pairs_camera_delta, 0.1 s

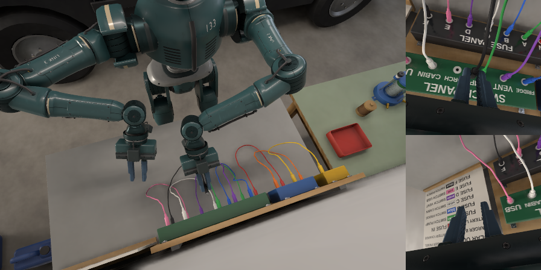R -202 131 695, -6 93 37, 100 4 7, 25. L 8 166 715, 19 90 40, 95 -27 15, 11. Base. Camera 1760, 5 -39 -92

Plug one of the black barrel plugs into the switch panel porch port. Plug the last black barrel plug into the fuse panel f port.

R: position x=+0 y=+0 z=+0 | L: position x=-6 y=+9 z=+1 grip=-11 | base forward=+0 left=+0 turn_left=+0.0
